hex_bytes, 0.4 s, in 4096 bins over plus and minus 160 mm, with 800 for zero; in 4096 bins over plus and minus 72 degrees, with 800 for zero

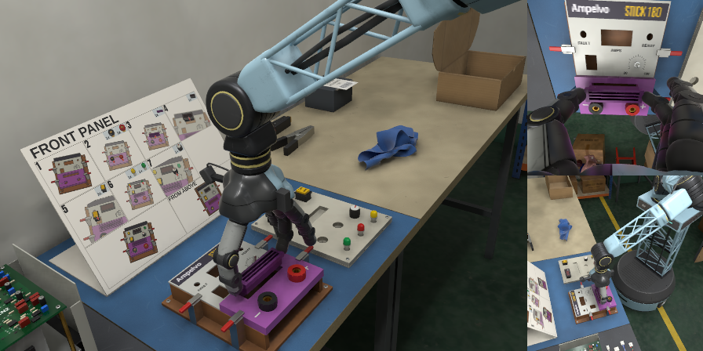R -44 523 657, -1 100 0, 63 1 78, 96, tips 0 -63 176, 30 95 177, 0 57 178, -30 100 174. Camera 621, -4 48 87, 100 7 0

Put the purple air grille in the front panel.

80D81085C80080080F771800800800800800800800800800800800800
